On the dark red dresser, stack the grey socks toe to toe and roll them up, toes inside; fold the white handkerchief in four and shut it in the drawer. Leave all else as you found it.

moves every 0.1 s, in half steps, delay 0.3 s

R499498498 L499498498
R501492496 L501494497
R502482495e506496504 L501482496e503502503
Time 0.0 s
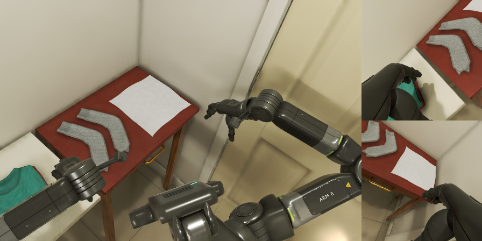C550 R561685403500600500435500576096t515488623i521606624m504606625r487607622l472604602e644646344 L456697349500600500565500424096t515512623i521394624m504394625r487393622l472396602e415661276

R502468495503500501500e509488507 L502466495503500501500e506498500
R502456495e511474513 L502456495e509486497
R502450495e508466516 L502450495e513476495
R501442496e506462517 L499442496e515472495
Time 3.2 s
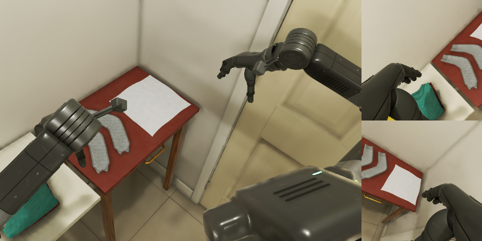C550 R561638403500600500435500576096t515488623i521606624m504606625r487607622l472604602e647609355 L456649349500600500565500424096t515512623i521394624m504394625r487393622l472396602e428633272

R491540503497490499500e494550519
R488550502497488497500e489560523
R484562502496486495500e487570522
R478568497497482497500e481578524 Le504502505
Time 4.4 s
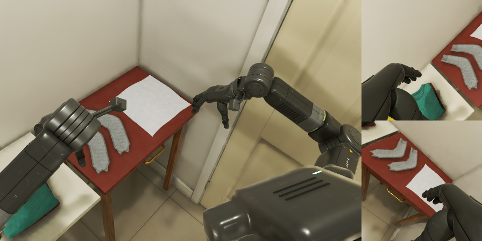C550 R547677400506600494414509550096t515488623i521606624m504606625r487607622l472604602e633653365 L456649349500600500565500424096t515512623i521394624m504394625r487393622l472396602e428633272

R419568436499468503500e420594478
R416562428501468502500e418588472
R418550426501470504500e416580467
R420538425502470506500e416572462
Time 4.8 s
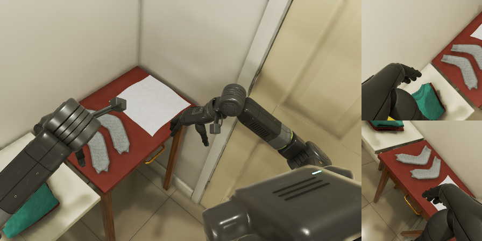C550 R534692391508599493406509532096t515488623i521606624m504606625r487607622l472604602e622669364 L456649349500600500565500424096t515512623i521394624m504394625r487393622l472396602e428633272

R421530424502472506500e417564460
R427520427504474505500e422552460
R432512429504476505500e426544459
R439506433503478508500e432536459
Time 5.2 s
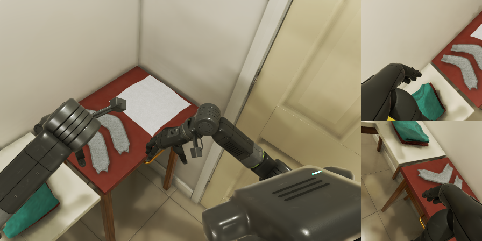C550 R517702376506600495401507511096t515488623i521606624m504606625r487607622l472604602e605686358 L456649349500600500565500424096t515512623i521394624m504394625r487393622l472396602e428633272

R448502440502482506500e442528464
R456498448502484506500e450522467
R463494458502488506500e458516473
R474496469501490504500e471510479
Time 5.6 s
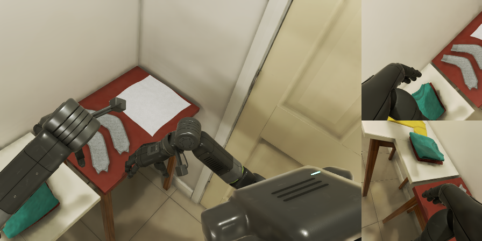C550 R503705362503600498400503495096t515488623i521606624m504606625r487607622l472604602e590696349 L456649349500600500565500424096t515512623i521394624m504394625r487393622l472396602e428633272

R484496478e482506485
R493496488501496502500e491504493
hold
hold
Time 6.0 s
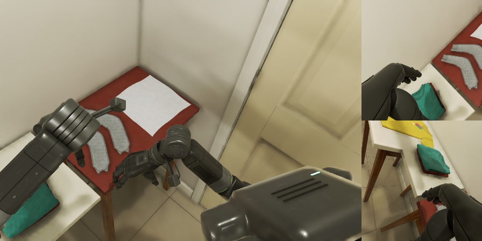C550 R496704354501600499401500486096t515488623i521606624m504606625r487607622l472604602e580699343 L456649349500600500565500424096t515512623i521394624m504394625r487393622l472396602e429633272

hold
hold
hold
hold
R501496497
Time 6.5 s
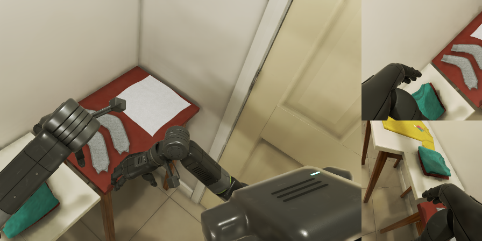C550 R496704354500600500401500485096t515488623i521606624m504606625r487607622l472604602e580700343 L456649349500600500565500424096t515512623i521394624m504394625r487393622l472396602e428633272

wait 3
B502499500
B510494501
B521487502
L500500506498500501500 B533479502
R500504513 B543474502
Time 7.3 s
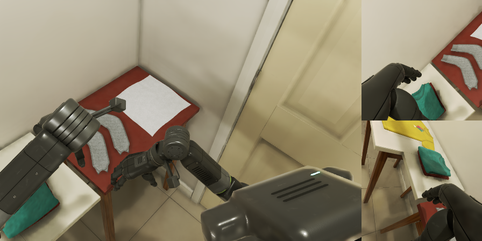C550 R496704354500600500401500485096t515488623i521606624m504606625r487607622l472604602e579700344 L456649349500600500565500424096t515512623i521394624m504394625r487393622l472396602e428633273

B551469503
B554468504
B554467504
B552469504
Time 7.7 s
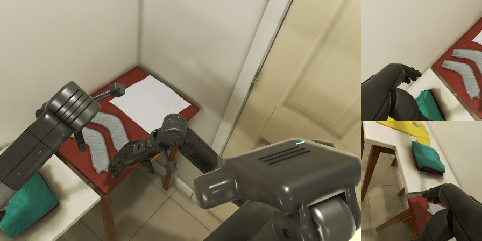C550 R493704371500600500401500485096t515488623i521606624m504606625r487607622l472604602e576700364 L453649365500600500565500424096t515512623i521394624m504394625r487393622l472396602e425633292

B546472503
B538477503
B528483502
B516490501
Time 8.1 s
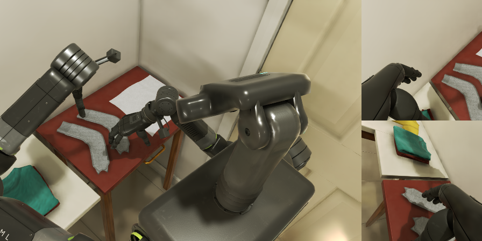C550 R488704394500600499401500484096t515488623i521606624m504606625r487607622l472604602e572700384 L448649388500600500566500425096t515512623i521394624m504394625r487393622l472396602e422633311

R501496491
hold
hold
hold
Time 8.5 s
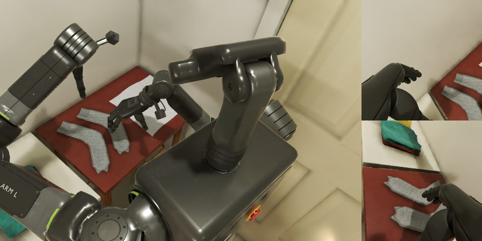C550 R485704408500600499401500483096t515488623i521606624m504606625r487607622l472604602e569700398 L445649403500600499566499425096t515512623i521394624m504394625r487393622l472396602e419633324

hold
hold
hold
hold
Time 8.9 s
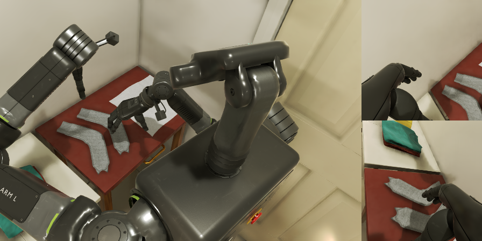C550 R485704407500600500401500483096t515488623i521606624m504606625r487607622l472604602e569700398 L445649401500600500566500425096t515512623i521394624m504394625r487393622l472396602e419633324

hold
L501498497
Rt500502501i500498501m500498500r500498500l500499501 L500502500500502500500t500498501i500502501m500502500r500502500l500501501
R503502501t500507501i500493501m500492500r500492500l500495503 L497532514500514500500t500493501i500507501m500508500r500508500l500505503
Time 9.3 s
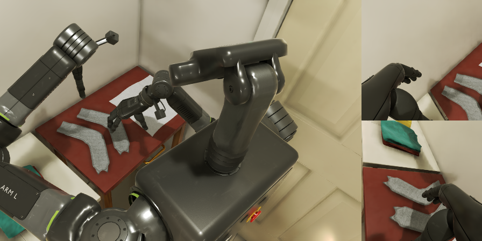C550 R485704408500600500401500483096t515488623i521606624m504606625r487607622l472604602e569700398 L445649402500600500566500425096t515512623i521394624m504394625r487393622l472396602e419633324

R504506505501498502500t500511501i500489501m500488500r500488500l500492504 L492568531500530500500t500489501i500511501m500512500r500512500l500508504
R505510507t500512500i500487500m500488500r500488500l501492504 L489592540500538500500t500488500i500513500m500512500r500512500l500508504
R504510505499496503500t500512500i500489500m500488500r500488500l501492504 L488596543500540500500t500488500i500511500m500512500r500512500l501508504
R506508504499496503500t500512500i500489500m500488500r500488500l500492503 L488596543502542499500t500488500i500511500m500512500r500512500l501507503
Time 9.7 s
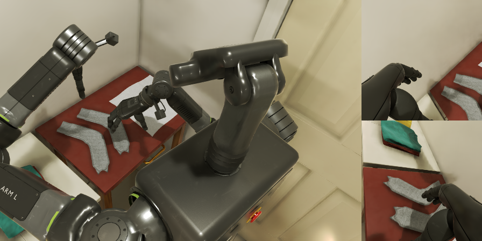C550 R485704408500600500401500483096t515491624i521602625m504603625r488603622l472603603e569700398 L445651403500600500564500423096t515509624i521398625m504397625r488396622l472397603e419634324

R506508506t500514500i500488500m500488500r500488500l500491502 L488596543502542499500t500486500i500512500m500512500r500512500l501511502
R505510507501498502500t500513500i500489500m500488500r500488500l500488501 L490596542502542499500t500487500i500512500m500512500r500512500l500512501e509540495
R504510505499498504500t500511500i500488500m500488500r500488500l500488500 L490594544503542501500t500489500i500512500m500512500r500512500l500511500e511534502
R504510505499496504500t500509500i500488500m500488500r500488500l500489500 L489594545503542501500t500491500i500511500m500512500r500512500l499510500
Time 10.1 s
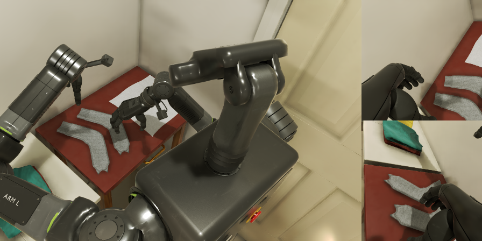C550 R486707409498600499402498481062t515508624i521585626m504585625r488585622l472590609e572700398 L442673413500600499536499407062t515492624i521415626m504415625r488415622l473410609e420648320

R504508505t500508500i500495500m500495500r500495500l500490500 L488594543502540499500t500492500i500505500m500505500r500505500l500510500
R503510501500496500500t500502500i500496500m500496500r500496500l500495500 L490592542502540499500t500498500i500504500m500504500r500504500l500504500
R501512496500494500500t500503500m500498500l500496500 L492588543502538499500t500497500m500502500l500504500
R492518484500488500500t500503499i500496499 L497576544503532501500t500497499i500504499
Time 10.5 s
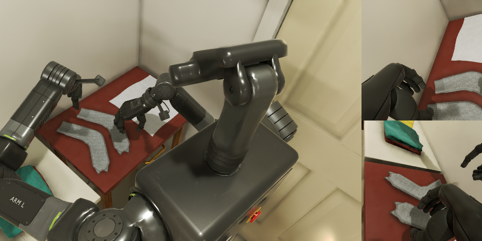C550 R486709410496600499402496479036t515521624i521571626m504572625r488572622l472577609e574700398 L440690420500600499512499401036t515479624i521429626m504428625r488428622l473423609e422653322

R483522472501484497500t500501500i500499500l500499500 L501568544503526501500t500499500i500501500l500501500
R472526457502480495500t500503500i500498500m500499500 L506554545503518501500t500497500i500502500m500501500
R467528450504476494500t501508498i500496499m500497499 L509544542502514499500t500492498i500504499m500503499
R477520461503482497500t500500501i500501500m500500499 L506524528t499500500i500499500m499500500
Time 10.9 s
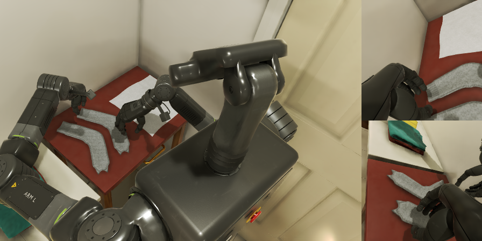C550 R486712410496600499403496474027t515525624i521567625m504568625r488568622l472570609e574701397 L438708429500600499486499401027t515475624i521433625m504432625r488432622l472430610e429659329

Rt500498500m500501500 Lt500502500m500499500
R501500496 L500498500501500502500
Rt500498500 L501496497t500502501
hold
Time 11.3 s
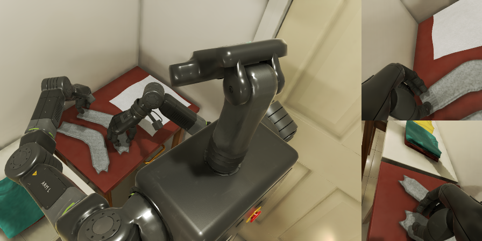C550 R480717402500600500408500461019t516531623i521564625m504566625r488568622l472570609e569701397 L439718438501600500475500403019t515469623i521436625m504434625r488432622l472430610e438661338

hold
hold
L499496498
hold
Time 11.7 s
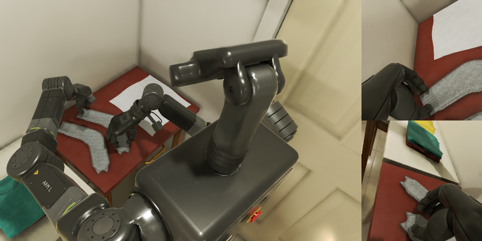C550 R480718401500600500408500460026t515526624i521567625m504568625r488568622l472570609e569701396 L439718438500600500475500403026t515474625i521433625m504432625r488432622l472430610e438661339

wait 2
R503522503 L504522501
R506544506 L508544504
R506550504 L508550504
R503534501500500500500 L503534503
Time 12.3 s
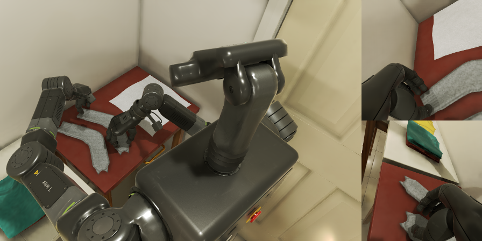C550 R480718402499600500408500460026t515526624i521567625m504568625r488568622l472570609e570701396 L439718438500600500475500403026t515474625i521433625m504432625r488432622l472430610e439661339

R502516499 L500516500
R502510499
hold
L499508498
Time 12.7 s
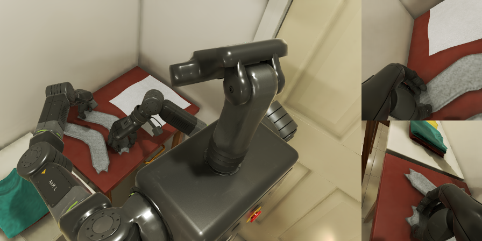C550 R481726403499600500408499460026t515526624i521567625m504567625r488568622l472570609e572702395 L440726439500600500475500403026t515474625i521433625m504433625r488432622l472430610e442663341

hold
Rt500505500i500496500m500496500r500495500l500495500 Lt500494499i500504500m500504500r500505500l500505500
Lt500494500
Rr500495500l500494500 Li500505500m500505500r500505500l500506500
Rt500506500i500496501m500496501r500495500l500494500 Lt501496500i500505500m500504500r500505500l500506500
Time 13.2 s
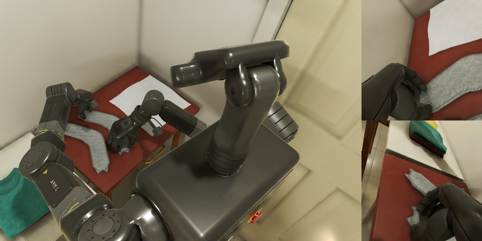C550 R481726402499600500408499460025t515526624i521566625m504566625r488567622l472569609e572702395 L440726439500600500475500403025t515474625i521434625m504433625r488433622l472431610e443663341

Rm500496501r500495500l500494500 Lt501494500i500505500m500504500r500505500l500506500
Rt500507499i500495500m500496500r500494500l500494500 Li500505500m500505500r500505500l500506500
Rt500506500i500493500m500495500r500494500l501494500 Lt501494500i500505500m500504500r500505500l500506500
R504510501t500505500i500495500m500495500r500494500l501494500 Lt500494499i500505500m500505500r500505500l500506500
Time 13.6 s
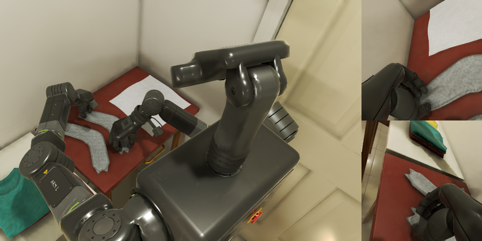C550 R481726402499600500408499460018t515529625i521562626m504562625r488561622l472562609e572702395 L440726439500600500475500403016t514470625i521439625m504439625r488439622l472438610e443663341

Rt500504500i500500499m500495500r500494500l500494500 Lt500493499i500505500m500505500r500506500l500506499
Rt500505500m500495500r500494500l500494500 Lt500494500i500505500m500505500r500506500l501506499
Rt500505500m500495500r500495500 Lt500495500i500506499m500505500r500506500l501505500
Rt499505500m500495501 Lt500497500i500506499m500505500r500505500
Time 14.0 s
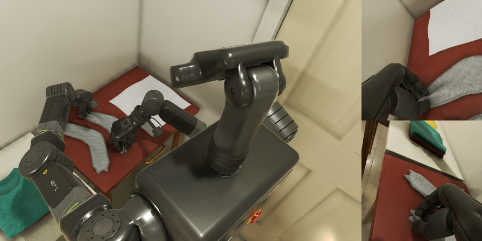C550 R480726402499600500408499460005t515536625i521557626m504556625r487553622l473554610e572702395 L440726439500600500475500403004t515464625i521445626m504444625r488446622l472445610e443663341

Rt499507499i500501500m500495500 Lt500499499i500506498m500506500
Rt499507499m500500499 Lt501493498i500504499m500501499
Ri500501500m500499499r500501499 Lt501488497i499505498m500502498
Rt500508497i500499500m500497499l500502500 Lt501485496i499506498
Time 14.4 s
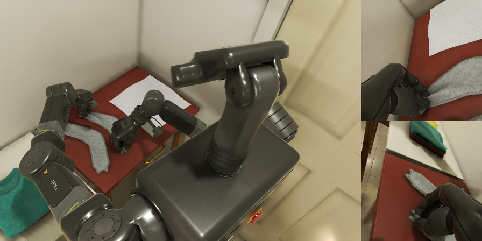C550 R481726402499600500408499460000t516539625i521559625m504550626r487548622l472549610e572702395 L440725439500600500475500403000t514463625i521448626m504449626r487452622l473451610e443663341

Rt500511496i500496499m500495499
hold
R500496500e496502495 L499494496
R502470499e490498502 L499468496
R500444500 L497444499
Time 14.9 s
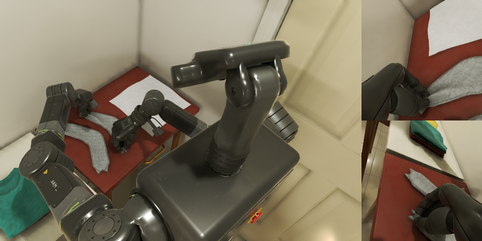C550 R481726402499600500408499460000t516541625i521558625m504550625r487549621l472551610e572702395 L440725439500600500475500403000t514461625i521448626m504449626r487453622l473451609e443663341

R499430498 L500428500
R501444497 L501442496e479474495
R501468497
R501490497 L501492497
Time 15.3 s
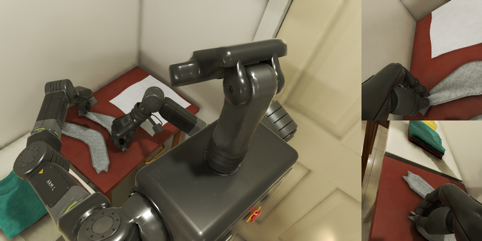C550 R481719403500600500408500460000t516543625i521558625m503551626r487549621l472551610e570701397 L440719439500600500475500403000t514461625i521448626m504449626r487453622l473451609e439660340

L502498499
hold
hold
R481498471500502500500 L484498474500502500500
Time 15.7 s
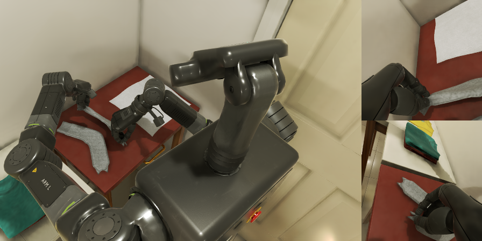C550 R481713403500600500408500460000t516543625i521558625m503551626r487549621l472551610e568700398 L440713439500600500475500403000t514461625i521448626m504449626r487453622l473451609e437658339

R461498444500504500500 L470498451500506500500
R448498427500506500500e463502486 L460500436
R449502429500506500500e470492505 L462502437501506497500
R457510439500504500500e480486520 L465512445
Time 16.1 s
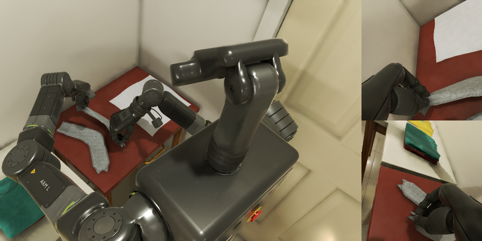C550 R479713399500600500408500461000t516543625i521558625m503551626r487549621l472551610e567700397 L438713436500600500474500403000t514461625i521448626m504449626r487453622l473451609e436659338

R465520451500504500500e487486522 L472520457500504500500
R477530466e493494511 L478530470
R482536475e499498504 L483534476
R487538481e503496508 L487538481
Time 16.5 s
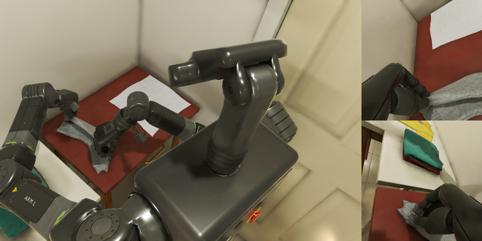C550 R469715386500600500407500464000t516543625i521558625m503551626r487549621l472551610e561699397 L430715424500600500471501404000t514461625i521448626m504449626r487453622l473451609e429661326

R491534488e504498505 L491534486
R497520492e504502501 L495520493
R501506496
R502500499
